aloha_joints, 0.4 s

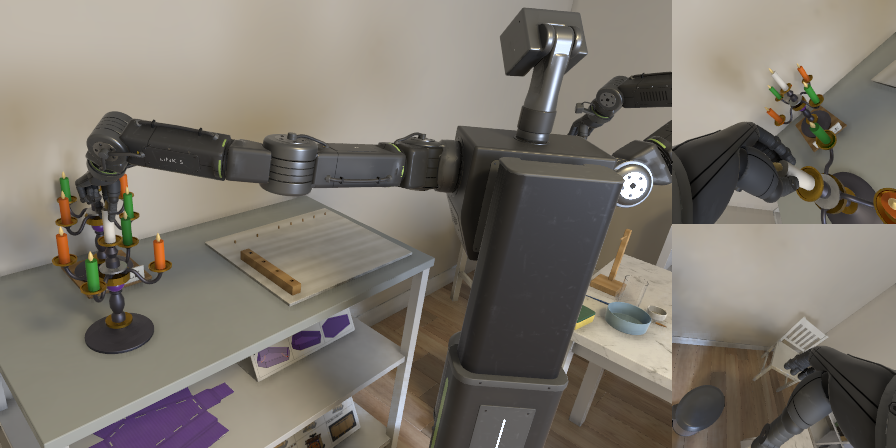R joints -9 128 15 118 99 -46 46, 481 -301 1184, 0 0 -100, 100 0 0, 81, tips 13 -10 103, 18 89 104, 3 90 105, -11 90 102, -24 88 86. L joints 81 130 -83 44 119 -67 -43, -31 814 1104, 0 -2 -100, -69 -72 1, 12, tips 12 -27 104, 21 -49 105, 5 -52 105, -9 -36 47, -18 -35 43. Torso joints 768. Base. Camera -950 397 1543, 91 -3 -42, 1 -100 9
[1.408, 2.269, -1.457, 0.768, 2.082, -1.161, -0.752, 0.14, 0.012, -0.027, 0.104, 0.021, -0.049, 0.105, 0.005, -0.052, 0.105, -0.009, -0.036, 0.047, -0.018, -0.035, 0.043, -0.165, 2.239, 0.266, 2.067, 1.726, -0.805, 0.799, 1.00, 0.013, -0.010, 0.103, 0.018, 0.089, 0.104, 0.003, 0.090, 0.105, -0.011, 0.090, 0.102, -0.024, 0.088, 0.086, 0.768, 0.000, 0.000, 0.000]

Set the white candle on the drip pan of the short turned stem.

[1.410, 2.267, -1.459, 0.765, 2.082, -1.161, -0.754, 0.17, 0.012, -0.026, 0.104, 0.021, -0.050, 0.106, 0.005, -0.053, 0.105, -0.009, -0.036, 0.047, -0.018, -0.034, 0.043, -0.165, 2.240, 0.267, 2.067, 1.726, -0.806, 0.800, 1.00, 0.013, -0.010, 0.103, 0.018, 0.089, 0.104, 0.003, 0.090, 0.105, -0.011, 0.090, 0.102, -0.024, 0.088, 0.086, 0.768, 0.000, 0.000, 0.000]
